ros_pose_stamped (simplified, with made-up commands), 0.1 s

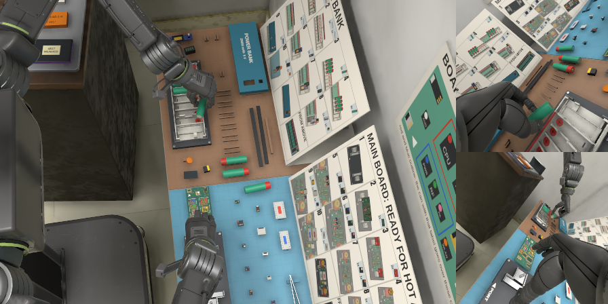R 408 -100 935, 0 0 -100, 9 100 0, 81, tips 13 -10 103, 18 89 104, 3 90 105, -11 90 102, -24 88 86. L 473 247 920, -2 -1 -100, -96 29 2, 6, tips 13 -25 104, 15 -51 106, 5 -38 53, -9 -35 47, -18 -35 43. Base. Camera 417 -417 2140, 7 39 -92, 99 -16 1
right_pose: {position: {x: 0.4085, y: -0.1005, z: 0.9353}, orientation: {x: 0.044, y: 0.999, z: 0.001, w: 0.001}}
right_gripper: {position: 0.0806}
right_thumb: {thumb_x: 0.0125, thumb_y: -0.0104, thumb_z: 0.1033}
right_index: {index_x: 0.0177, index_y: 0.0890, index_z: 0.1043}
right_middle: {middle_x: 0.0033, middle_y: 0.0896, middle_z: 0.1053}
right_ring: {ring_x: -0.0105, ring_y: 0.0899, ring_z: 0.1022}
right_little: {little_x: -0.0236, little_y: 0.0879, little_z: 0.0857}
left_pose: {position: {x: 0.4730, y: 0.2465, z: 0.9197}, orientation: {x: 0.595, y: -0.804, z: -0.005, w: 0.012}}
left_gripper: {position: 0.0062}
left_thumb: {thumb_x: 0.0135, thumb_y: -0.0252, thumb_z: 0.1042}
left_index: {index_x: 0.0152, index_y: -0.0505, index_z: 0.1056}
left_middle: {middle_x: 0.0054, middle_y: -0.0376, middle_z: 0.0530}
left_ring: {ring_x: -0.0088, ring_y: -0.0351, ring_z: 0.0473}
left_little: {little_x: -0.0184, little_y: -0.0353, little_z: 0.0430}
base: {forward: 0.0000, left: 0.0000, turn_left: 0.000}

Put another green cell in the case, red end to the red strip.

right_pose: {position: {x: 0.4085, y: -0.1005, z: 0.9349}, orientation: {x: 0.044, y: 0.999, z: 0.000, w: 0.001}}
right_index: {index_x: 0.0178, index_y: 0.0890, index_z: 0.1043}
left_pose: {position: {x: 0.4622, y: 0.2649, z: 0.9200}, orientation: {x: 0.415, y: -0.910, z: 0.003, w: 0.012}}
left_gripper: {position: 0.0000}
left_thumb: {thumb_x: 0.0156, thumb_y: -0.0401, thumb_z: 0.0993}
left_index: {index_x: 0.0161, index_y: -0.0364, index_z: 0.1003}
left_middle: {middle_x: 0.0055, middle_y: -0.0376, middle_z: 0.0529}
left_ring: {ring_x: -0.0089, ring_y: -0.0353, ring_z: 0.0471}
left_little: {little_x: -0.0180, little_y: -0.0353, little_z: 0.0431}
base: {forward: 0.0001, left: 0.0002, turn_left: 0.000}
